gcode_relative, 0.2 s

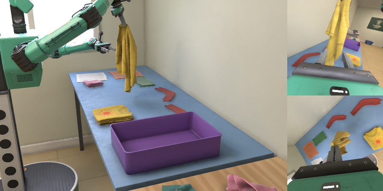R 678 5 512, 37 8 -93, -39 -89 -23, 3. L 616 161 322, 39 -91 -10, -92 -40 0, 50. Base. Camera 166 -1900 740, 30 89 -34, 95 -32 -2

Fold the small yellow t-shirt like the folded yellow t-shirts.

T1 G91 G1 X0.5 Y0.3 Z-0.1 A2.1 B0.9 C-8.0 S1.9
T2 G91 G1 X-4.0 Y-2.8 Z0.6 A0.4 B-0.5 C1.7 S49.7
